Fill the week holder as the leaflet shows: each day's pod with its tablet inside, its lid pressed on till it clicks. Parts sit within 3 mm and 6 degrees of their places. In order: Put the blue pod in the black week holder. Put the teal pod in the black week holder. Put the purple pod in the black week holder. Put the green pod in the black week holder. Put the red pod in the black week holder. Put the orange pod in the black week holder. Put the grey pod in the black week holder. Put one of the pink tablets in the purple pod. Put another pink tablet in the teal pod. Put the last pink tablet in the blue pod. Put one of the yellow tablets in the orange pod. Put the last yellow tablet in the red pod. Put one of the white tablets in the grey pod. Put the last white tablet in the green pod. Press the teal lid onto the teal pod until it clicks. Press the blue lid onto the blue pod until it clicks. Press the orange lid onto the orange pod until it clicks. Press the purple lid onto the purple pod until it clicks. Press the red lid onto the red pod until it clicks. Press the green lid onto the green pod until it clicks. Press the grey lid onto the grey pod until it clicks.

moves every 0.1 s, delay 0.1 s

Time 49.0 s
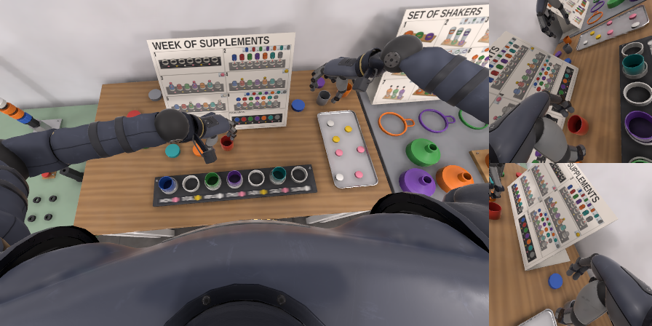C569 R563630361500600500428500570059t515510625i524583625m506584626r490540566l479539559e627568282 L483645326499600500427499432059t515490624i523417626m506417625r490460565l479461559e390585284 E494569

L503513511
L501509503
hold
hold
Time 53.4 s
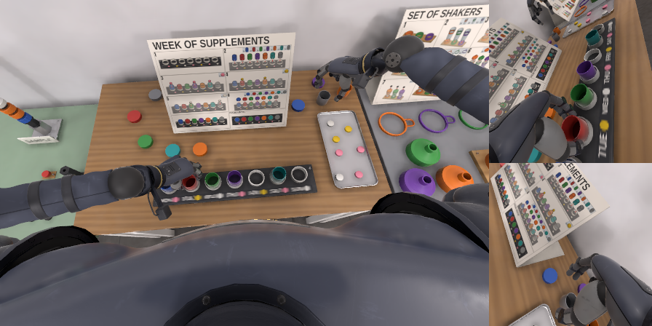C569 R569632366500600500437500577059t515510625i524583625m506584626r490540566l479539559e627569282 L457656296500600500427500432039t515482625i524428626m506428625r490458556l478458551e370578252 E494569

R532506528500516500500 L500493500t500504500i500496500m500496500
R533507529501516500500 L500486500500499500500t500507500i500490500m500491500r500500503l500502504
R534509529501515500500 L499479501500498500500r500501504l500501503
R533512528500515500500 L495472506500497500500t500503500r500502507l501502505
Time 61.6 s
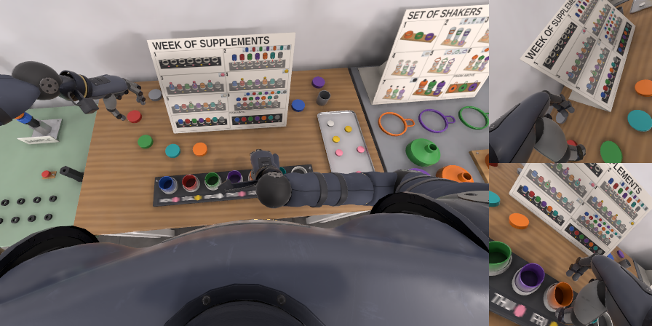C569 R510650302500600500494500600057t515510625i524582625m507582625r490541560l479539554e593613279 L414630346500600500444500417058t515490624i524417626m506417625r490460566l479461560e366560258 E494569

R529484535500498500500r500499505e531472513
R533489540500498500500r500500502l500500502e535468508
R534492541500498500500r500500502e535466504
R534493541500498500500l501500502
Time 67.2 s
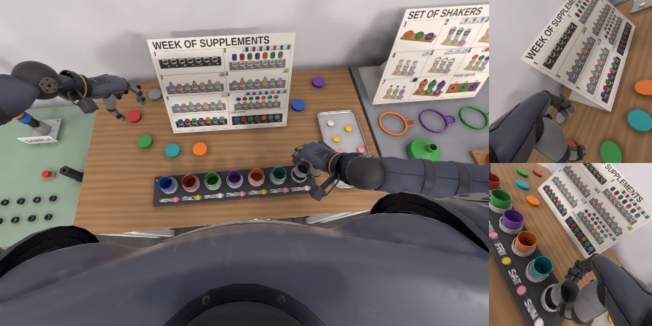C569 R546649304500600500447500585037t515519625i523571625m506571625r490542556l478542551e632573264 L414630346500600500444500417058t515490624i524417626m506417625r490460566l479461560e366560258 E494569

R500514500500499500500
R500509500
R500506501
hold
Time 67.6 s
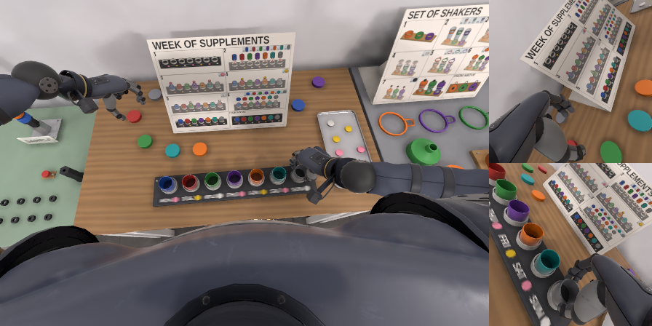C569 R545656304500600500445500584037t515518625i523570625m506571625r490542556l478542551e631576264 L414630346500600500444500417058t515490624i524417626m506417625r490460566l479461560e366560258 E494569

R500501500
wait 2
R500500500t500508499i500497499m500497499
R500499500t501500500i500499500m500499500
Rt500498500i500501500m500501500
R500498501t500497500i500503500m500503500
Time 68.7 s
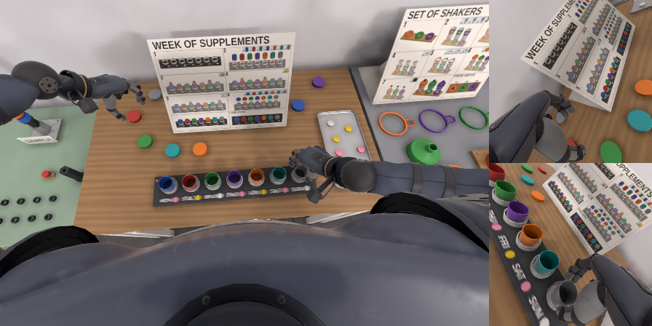C569 R545654304500600500445500584052t515512625i523578625m506579625r490542557l478541552e631575264 L414630346500600500444500417058t515490624i524417626m506417625r490460566l479461560e366560258 E494569

R500479500r500499504l501498503
R500476499m501501500r500500503l501498503
R500480500r500500502
R500486500r500500502
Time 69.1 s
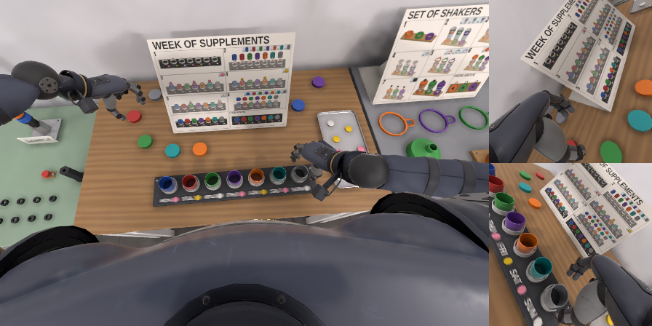C569 R545645304500600500445500584058t515510625i524583625m506583625r490540562l479539557e633571264 L414630346500600500444500417058t515490624i524417626m506417625r490460566l479461560e366560258 E494569

R500492500t500501500r500500502l500500502
Rr500500502
hold
Rr500500501l500501501
hold
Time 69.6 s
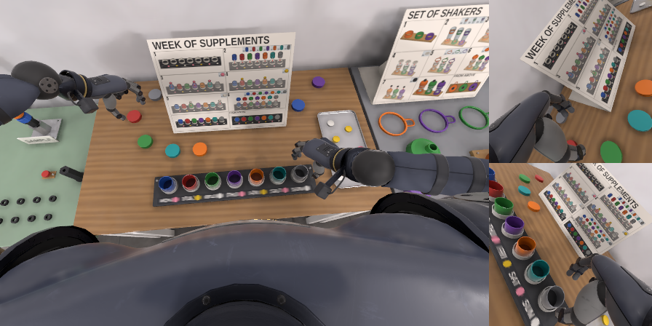C569 R545642304500600500445500584058t515510625i524583625m507583625r490540566l479539559e633568264 L414630346500600500444500417058t515490624i524417626m506417625r490460566l479461560e366560258 E494569

Rt500498500i499504501m499495498
Rt500491501i497511501m498481489
Rt500483500i494517500m499464469
Rt501482498i494517497m500469461
Rt501487497i495510497m501484465
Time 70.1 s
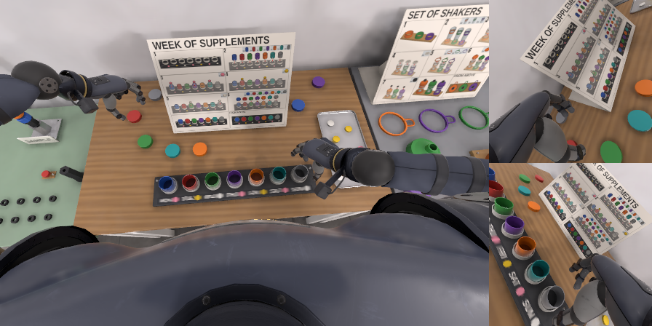C569 R545642304500600500445500584064t515497625i519599626m505552602r490540566l479539560e633568264 L414630346500600500444500417058t515490624i524417626m506417625r490460566l479461560e366560258 E494569

Rm501496481
Rm501499492
hold
Rm500500499
hold
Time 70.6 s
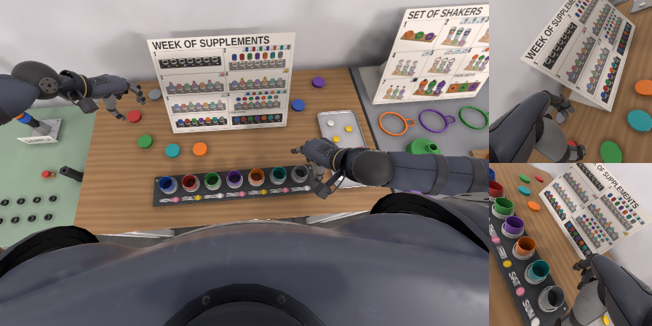C569 R545642304500600500445500584071t515487623i515604624m506543575r490540566l479539560e633568264 L414630346500600500444500417058t515490624i524417626m506417625r490460566l479461560e366560258 E494569

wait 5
R503502509t500509502i500497501e500497505
R506504520t500516501i500488501
R511504529t500517497i500488501
R515504533t500512492i500489496
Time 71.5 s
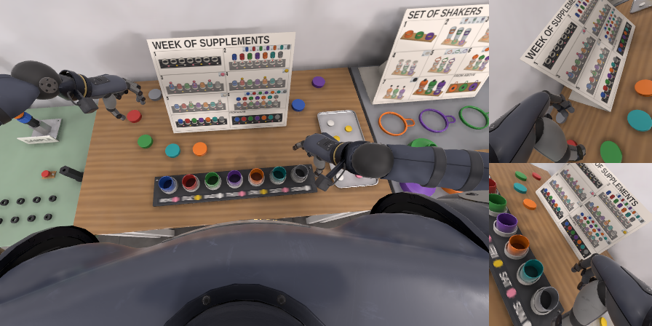C569 R547643310500600500445500584054t516500624i515595626m506543575r490540566l479539560e633568266 L414629346500600500444500417058t515490624i524417626m506417625r490460566l479461560e366560258 E494569

R523505535t500512485i500490488
R531506534t500511486i500488483
R538507526t501510491i501490487
R542509517t500507496i501492494
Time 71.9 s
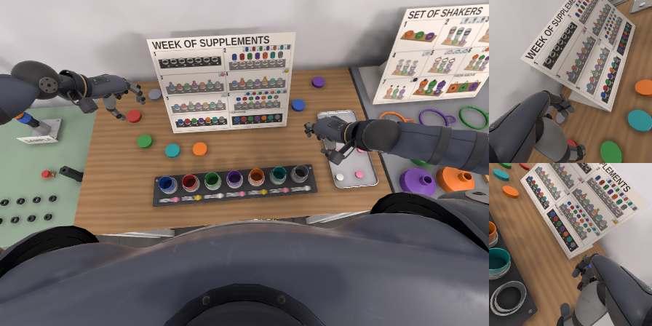C569 R559646325500600500445500584030t516516608i515579611m506543575r490540566l479539560e634564267 L414629346500600500444500417058t515490624i524417626m506417625r490460566l479461560e366559258 E494569

R544513506t501505499i500501503m500500499
R544516498t500501500i500497500
R538519494i501496498
R529521493t500503499i501492496m500500497r500501498l500500498
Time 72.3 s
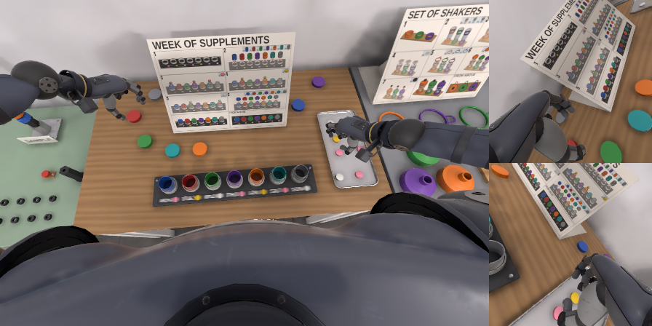C569 R578652327500600500445500584022t517521607i516574609m506543574r490540566l479539560e636556262 L414629346500600500444500417058t515490624i524417626m506417625r490460566l479461560e365560258 E494569

R518521494t500500499i500500499m500500501r499500500l501500500
R508518498t500499500m500500501r500500501
R502511499l500500501
hold
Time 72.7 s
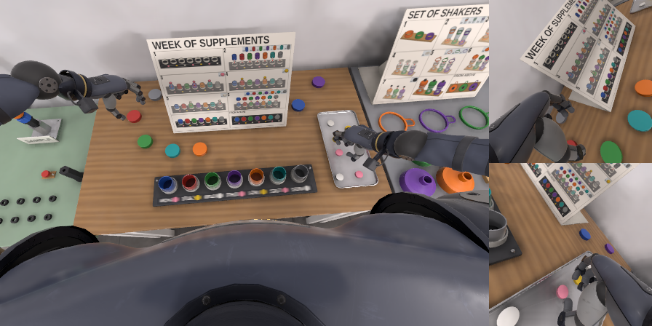C569 R584661325500600500445500584021t516521606i517572607m506543574r490540566l479539560e636557262 L414629346500600500444500417058t515490624i524417626m506417625r490460566l479461560e365559258 E494569

hold
hold
R500509500t501505500i501495500
R500517500
R500518500i500496500
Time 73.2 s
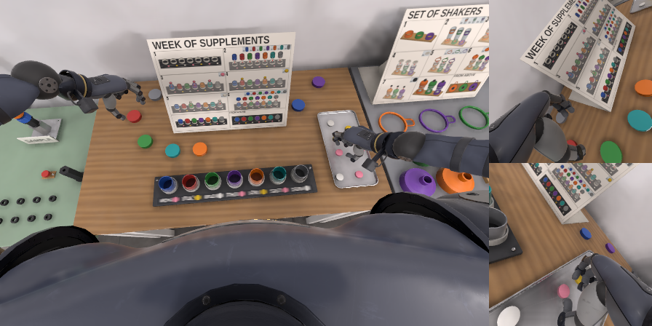C569 R585662325500600500445500584020t517522606i517571607m506543574r490540566l479539560e636559262 L414629346500600500444500417058t515490624i524417626m506417625r490460566l479461560e366560258 E494569

R500514500t500502500i500496501
R500507500i500496501
Rt500502500i500496501
R501502499t500503500i500495500
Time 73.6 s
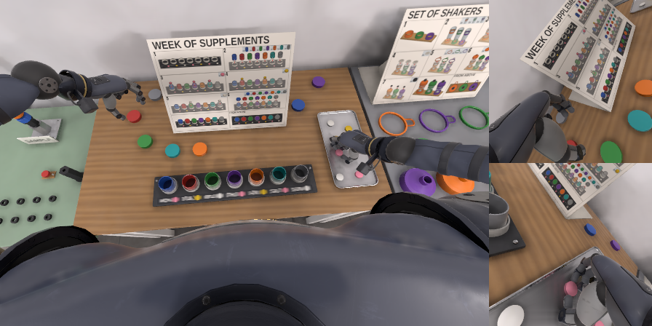C569 R584668325500600500445500584013t517526606i517565607m506543574r490540566l479539560e635563263 L414629346500600500444500417058t515490624i524417626m506417625r490460566l479461560e365560258 E494569

Rt500500499i500499500
Rt500502499i500498499m500500498r500500498l500500498
Rm500500497r500500497
R501500499t500503499i500497499m500500497l501500497
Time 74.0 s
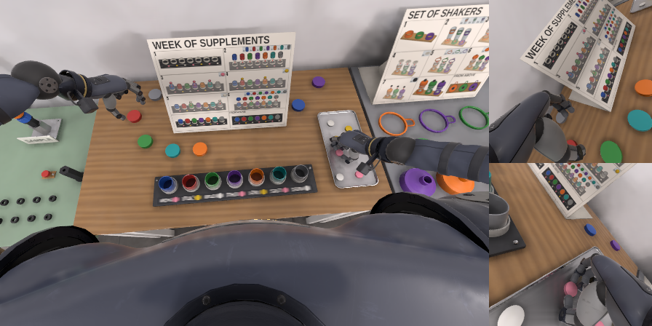C569 R584668325500600500445500584012t517527606i518564607m506543573r490540566l479539559e635563263 L414630346500600500444500417058t515490624i524417626m506417625r490460566l479461560e366560258 E494569

R501493499m500500497r500500497
R498484499m500500497r500500497l501501498
R489477497i501496499m500500497l500500498
R478475494m500500497r499501497l500500498
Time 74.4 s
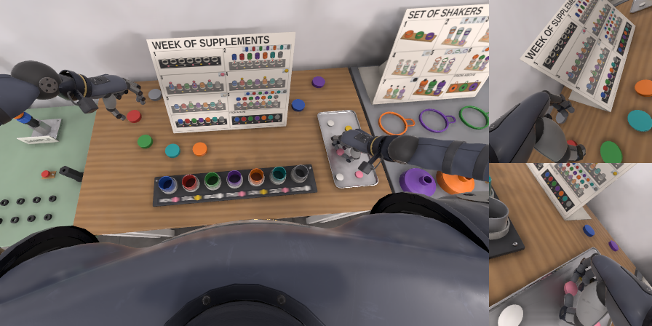C569 R584665325500600500445500584010t517529606i518564607m506544569r491540562l479540556e635561262 L414629346500600500444500417058t515490624i524417626m506417625r490460566l479461560e365559258 E494569

R467477491
R459481489
R455484488m500501499r500501499l500501499
R453487488
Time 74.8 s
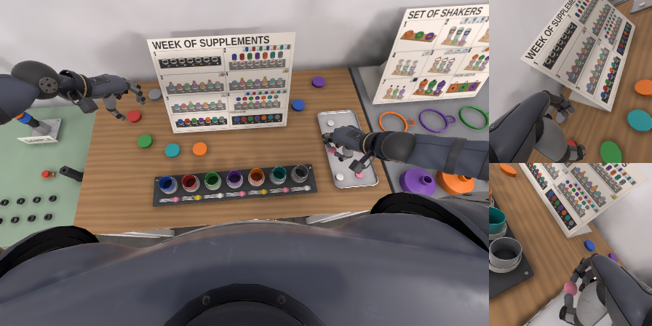C569 R571655321500600500445500584010t517529606i518564608m506544566r490541559l479540554e636559262 L414629346500600500444500417058t515490624i524417626m506417625r490460566l479461560e366559258 E494569

R453490487e491525512
R452492486
R452493487
R452495487
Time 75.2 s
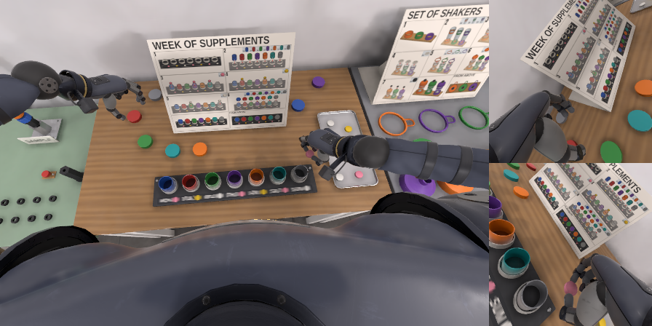C569 R549650316500600500445500584011t517529606i518564608m506544565r490542558l478541553e632571266 L414630346500600500444500417058t515490624i524417626m506417625r490460566l479461560e365560258 E494569

R452496487
R452497486
R452498486e464543515
R452499487e459541515
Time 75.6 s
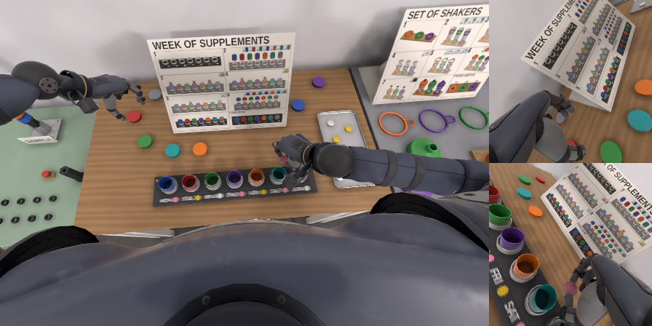C569 R528648309500600500445500584011t517529606i518564608m506544565r490542558l478541553e620590272 L414630346500600500444500417058t515490624i524417626m506417625r490460566l479461560e365560258 E494569

R452501488e455539512
R452503487e453536508
R456505487e455530505
R461508488e461523502
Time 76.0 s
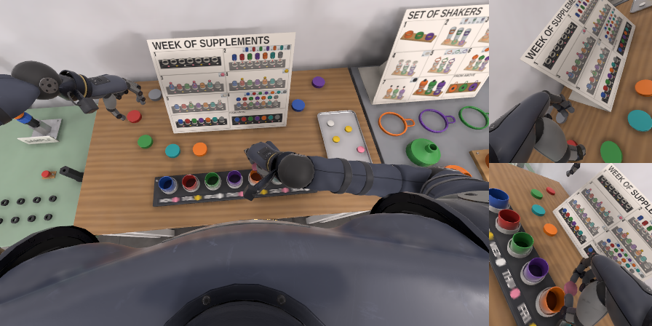C569 R507649304500600500445500584011t517529606i518564608m506544565r490542558l478541553e601608278 L414630346500600500444500417058t515490624i524417626m506417625r490460566l479461560e366560258 E494569

R471512492e471517499
R481515495e481511497
R490513497e492505497
R497510499e499502497
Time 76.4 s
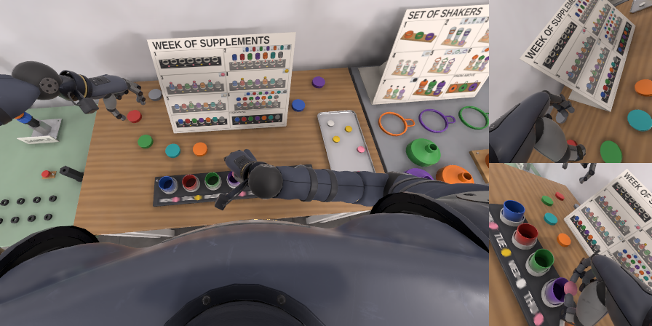C569 R493654300501600500445500584011t517529606i518564608m506544565r490542558l478541553e588616278 L414630346500600500444500417058t515490624i524417626m506417625r490460566l479461560e366560258 E494569

R501506500e502501498
Re502500499
hold
R500500500
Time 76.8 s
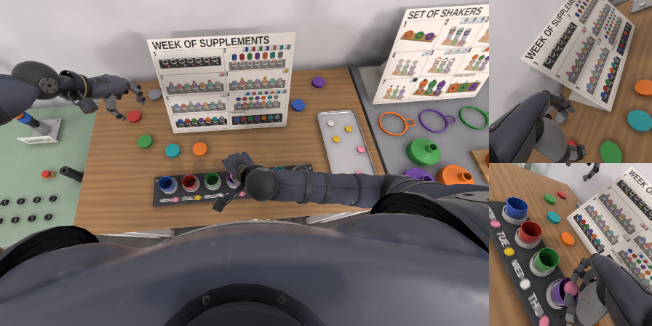C569 R492656300500600500445500584011t517529606i518564608m506544565r490542558l478541553e587616277 L414630346500600500444500417058t515490624i524417626m506417625r490460566l479461560e366560258 E494569

Rt500501500
Ri500499500
Rt500499500i500501500
Rt500498500i500502500
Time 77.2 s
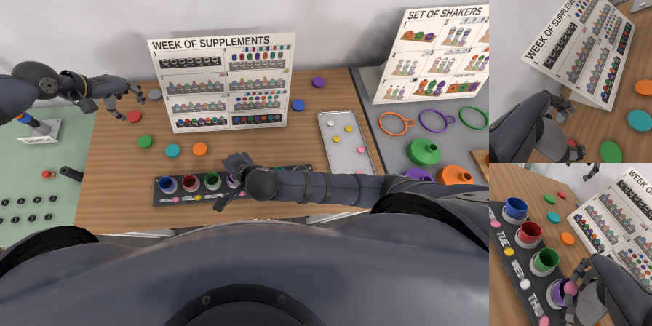C569 R492656300500600500445500584011t517529607i518565608m506544565r490542558l478541553e587616277 L414630346500600500444500417058t515490624i524417626m506417625r490460566l479461560e366560258 E494569

Rt500496501i500503500
Rt499495500i499504500
Rt499495500i499507500m500499504r500499503l500499502
Ri499507499m500500506r500499505l500499504
